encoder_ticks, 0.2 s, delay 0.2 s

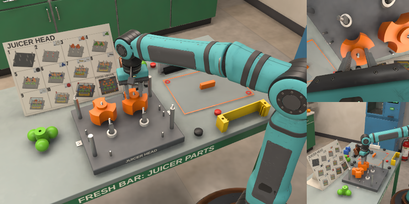R joints -25 -3 106 0 76 37, 570 236 105, 0 0 -100, 21 98 0, 39. Base. Camera -252 559 884, 66 -32 -68, -45 -89 -1
1764,2015,3260,2048,2916,2473,39,0,0,2048

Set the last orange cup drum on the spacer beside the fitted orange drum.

1765,2016,3259,2048,2917,2472,52,0,0,2048
